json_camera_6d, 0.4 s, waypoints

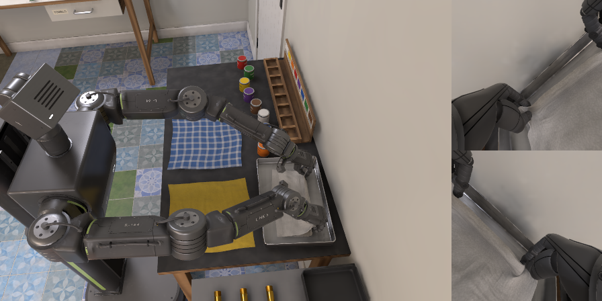R 277 227 1038, 9 61 79, 100 -7 -5, 0, tips 10 48 98, 18 41 104, 3 55 106, -11 44 102, -24 46 92. L 272 82 1150, 9 61 78, -100 7 5, 0, tips 13 -43 99, 19 -51 107, 2 -51 104, -11 -45 103, -24 -46 92. Base. Camera 998, -5 -61 -79
{"right": {"position": [0.277, 0.227, 1.038], "rotation": [-0.026, -0.787, 0.617, 0.996, -0.075, -0.053], "gripper": 0.000, "thumb": [0.010, 0.048, 0.098], "index": [0.018, 0.041, 0.104], "middle": [0.003, 0.055, 0.106], "ring": [-0.011, 0.044, 0.102], "little": [-0.024, 0.046, 0.092]}, "left": {"position": [0.272, 0.082, 1.150], "rotation": [0.025, 0.786, -0.617, -0.996, 0.074, 0.055], "gripper": 0.000, "thumb": [0.013, -0.043, 0.099], "index": [0.019, -0.051, 0.107], "middle": [0.002, -0.051, 0.104], "ring": [-0.011, -0.045, 0.103], "little": [-0.024, -0.046, 0.092]}, "base": [0.000, 0.000, 0.000]}

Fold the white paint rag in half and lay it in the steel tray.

{"right": {"position": [0.277, 0.227, 1.038], "rotation": [-0.027, -0.787, 0.617, 0.996, -0.075, -0.053], "gripper": 0.070, "thumb": [0.013, -0.005, 0.104], "index": [0.017, 0.082, 0.105], "middle": [0.003, 0.079, 0.105], "ring": [-0.010, 0.078, 0.103], "little": [-0.024, 0.078, 0.090]}, "left": {"position": [0.272, 0.082, 1.150], "rotation": [0.024, 0.786, -0.617, -0.996, 0.074, 0.055], "gripper": 0.068, "thumb": [0.013, 0.002, 0.105], "index": [0.018, -0.080, 0.106], "middle": [0.003, -0.079, 0.106], "ring": [-0.010, -0.075, 0.103], "little": [-0.023, -0.079, 0.091]}, "base": [0.000, 0.000, 0.000]}
